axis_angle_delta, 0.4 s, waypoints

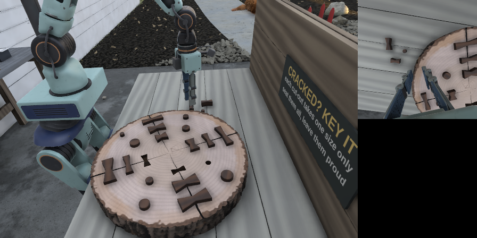R 466 19 129, -1 0 -100, 40 -92 0, 32. Base. Camera 501 -721 574, -9 80 -59, 100 5 -8

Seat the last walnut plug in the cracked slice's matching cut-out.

position: 4.8 6.1 -5.7; rotation: 0.54 -0.83 0.13 0.5
base: 0.0 0.0 0.0
